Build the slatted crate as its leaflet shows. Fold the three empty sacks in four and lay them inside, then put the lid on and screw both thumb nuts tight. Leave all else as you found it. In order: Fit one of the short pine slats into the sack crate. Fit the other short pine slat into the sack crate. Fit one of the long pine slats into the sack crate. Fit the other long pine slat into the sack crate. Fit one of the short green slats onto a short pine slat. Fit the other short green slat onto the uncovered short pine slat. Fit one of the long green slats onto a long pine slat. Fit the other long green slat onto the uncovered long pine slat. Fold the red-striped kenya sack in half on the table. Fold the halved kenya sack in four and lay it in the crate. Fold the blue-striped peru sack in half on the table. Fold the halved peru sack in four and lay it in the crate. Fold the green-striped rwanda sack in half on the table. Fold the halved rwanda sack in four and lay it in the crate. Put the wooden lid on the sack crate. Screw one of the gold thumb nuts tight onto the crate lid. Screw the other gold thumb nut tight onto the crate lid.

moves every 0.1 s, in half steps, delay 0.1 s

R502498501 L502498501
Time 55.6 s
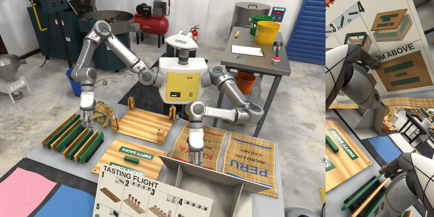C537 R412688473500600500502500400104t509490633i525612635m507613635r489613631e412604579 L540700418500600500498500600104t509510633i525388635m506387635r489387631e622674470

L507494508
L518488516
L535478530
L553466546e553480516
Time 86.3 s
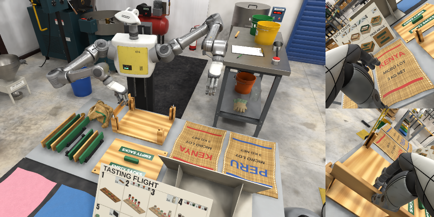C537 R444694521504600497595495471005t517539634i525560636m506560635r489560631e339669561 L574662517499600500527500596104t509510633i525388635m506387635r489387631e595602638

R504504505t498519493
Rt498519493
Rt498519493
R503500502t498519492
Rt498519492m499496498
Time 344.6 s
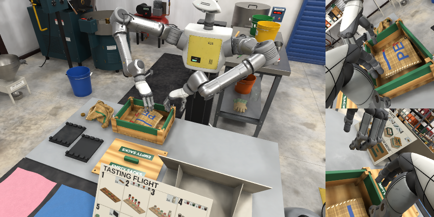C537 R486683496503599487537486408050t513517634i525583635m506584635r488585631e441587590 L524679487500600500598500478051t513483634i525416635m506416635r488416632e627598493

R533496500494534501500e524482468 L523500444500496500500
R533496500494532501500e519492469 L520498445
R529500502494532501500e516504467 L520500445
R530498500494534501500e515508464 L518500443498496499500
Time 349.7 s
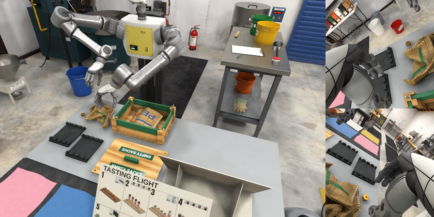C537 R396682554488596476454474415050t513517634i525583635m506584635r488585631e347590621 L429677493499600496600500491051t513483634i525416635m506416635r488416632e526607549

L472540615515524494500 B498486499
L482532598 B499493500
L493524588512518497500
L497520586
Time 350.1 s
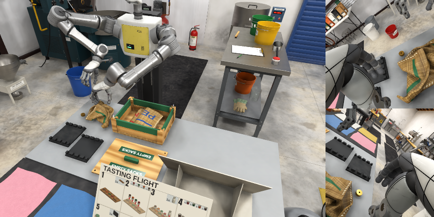C537 R388683557488597477453474415050t513518634i525583635m506584635r488585631e341590625 L420680503500600499599500485051t513483634i525416635m506416635r488416632e519607553

L491522589511518496500
L483526591
L483524588
R501506506
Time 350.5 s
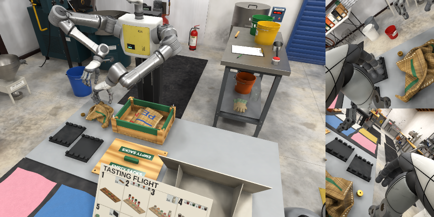C537 R390682557487596477454474415050t513517634i525583635m506584635r488585631e341590625 L422680504500600500599500485051t513483634i525416635m506416635r488416632e519607553

L489522583
hold
L489522583511518496500
hold
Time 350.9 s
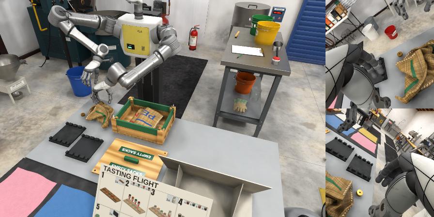C537 R390683557488596477454474415050t513517634i525583635m506584635r488585631e341590625 L421680505500600500599500485051t513483634i525416635m506416635r488416632e519607553

R502502504497500500500t500503500i500497500m500497500r500497500 L488524581508516496500t500497500i500503500m500502500r500502500
R508506503493500502500t501505500i500495500m500496500r500495500 L486528583505518494500t500493500i500504500
R515516504489500507500i500495500m500496500r500495500 L482536585502522491500t500500501i500501500m500501500r500501500
R524528501480498512500t501504500i500495500m500496500r500495500 L475548587497528488500t500498500i500501500m500501500r500501500
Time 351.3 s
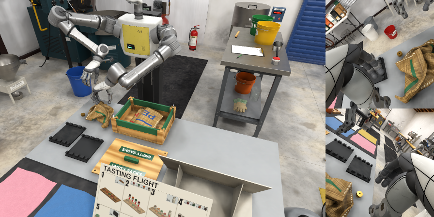C537 R390683557487596474454472416045t514520634i525581635m506582635r488582631e341591625 L421681505501600499599499484046t514480634i525418635m506418635r488418632e519607553

R531536499473498515500t501503500i500496500m500496500r500495500e523592444 L473558588494532485500t500501500
R537540498472498516500t500503500i500497500m500496500e528608444 L473564588492534484500
R538544499471500515500t500503500m500497500e537602445 L474564586491534483500
R540544501469498517500t500507499i500495499e542598452 L475564587489534481500
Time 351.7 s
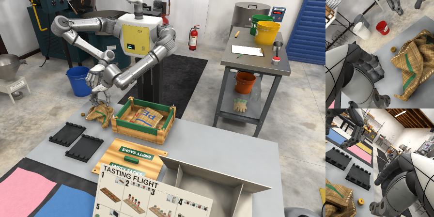C537 R395688555479589459458454422036t514524634i525575635m506577635r488576631e346606614 L418688506507599488596490473044t514479634i525419635m506419635r488418632e512608553

R540544501468498518500t500499500i500499500e541602461 L479564585491532483500
R537542498469498517500t500501500e535604474 L483564581494528485500
R536544495472498514500t500499501i500502501e516618495 L487566576499524489500
R532546494476498512500e507612508 L494568574505520491500
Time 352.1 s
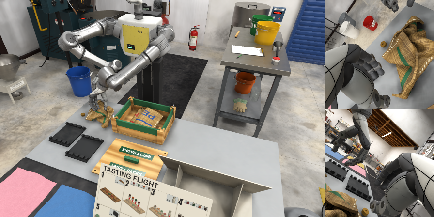C537 R402695554470575441466434434031t515526634i525573635m506575635r488575631e355627606 L414697508514596474590477464045t514479634i525419635m506419635r488418632e504609553

R512542494479502511500e504584511 L500568568508518493500
R492530491e497552513 L503562568
R482524491489506507500e491536515 L502558572
R484518495e490522513 L497548579
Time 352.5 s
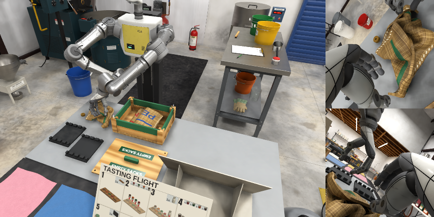C537 R407705550469567433471426440031t515527634i525574636m506575635r488575631e357646607 L414706506515595471588474461045t514479634i525419635m506419635r488418632e501615553

R493512499e494512508 L495536582
hold
hold
R505502504499500502500
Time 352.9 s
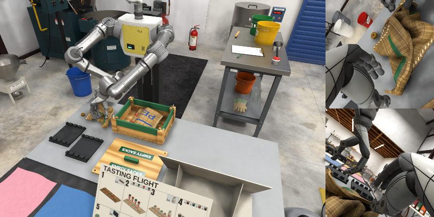C537 R404707549466565432471424442031t515527634i525574636m506575635r488575631e356650609 L415710505515594471589474462045t514479634i525419635m506419635r488418632e501617553

hold
hold
hold
R504504508 L491526589
hold
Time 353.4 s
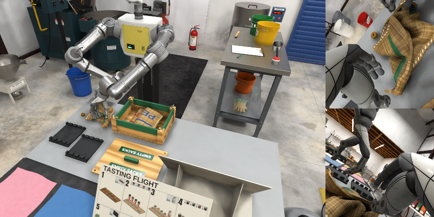C537 R404707549466565432471424442031t515527634i525574636m506575635r488575631e356650609 L415710504515594471589474462045t514479634i525419635m506419635r488418632e501617553

hold
hold
R500502503500498500500 L495526588
R497502500500494500500e483494509 L495530588
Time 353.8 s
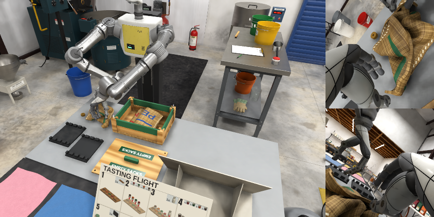C537 R404708549466565432471424442031t515527634i525574636m506575635r488575631e356650609 L415710505515594471589474462045t514479634i525419635m506419635r488418632e501618553

R494508498503486500500e467492520 L495534588
R489512494507482498500e457494530 L494540586512516494500
R488510493508478499500e450490535 L494542586
R486510492507478498500e459480527 L495544588514518495500
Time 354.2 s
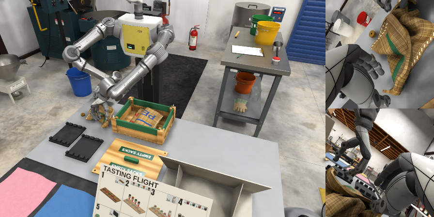C537 R402709548473567431476426437031t515527634i525574636m506575635r488575631e350650613 L415713504515594471588474461045t514479634i525419635m506419635r488418632e500619553

R489514491507480498500 L495544588
R494516488504484498500 L496548590
R497518488 L493548594
R498520486 L491546597514518495500
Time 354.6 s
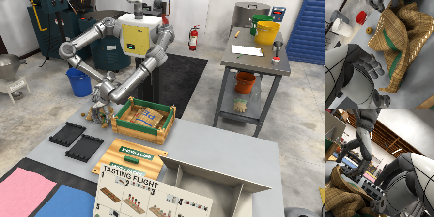C537 R399711545483570431483429432031t515527634i525574636m506575635r488575631e343646618 L416717503515595471588474461045t514479634i525419635m506419635r488418632e500623553

R501522486500498500500 L491544599
R501520486 L490544601
R502516491 L489540603
R502512497e515502487 L488534607515520497500
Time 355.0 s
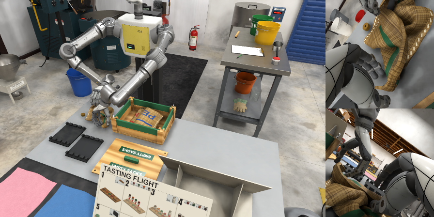C537 R398715541483570431483429432031t515527634i525574636m506575635r488575631e343647618 L416721501515594471588474462045t514479634i525419635m506419635r488418632e499627553

Rt500499500
hold
hold
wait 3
R508504503
